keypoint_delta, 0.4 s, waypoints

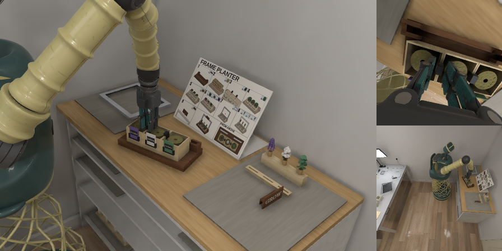R -121 797 1287, -1 100 0, 86 1 -52, 28. Base. Camera 915, 2 53 85, 100 -4 0

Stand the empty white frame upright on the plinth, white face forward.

R501500500496500502503500498 B500500500
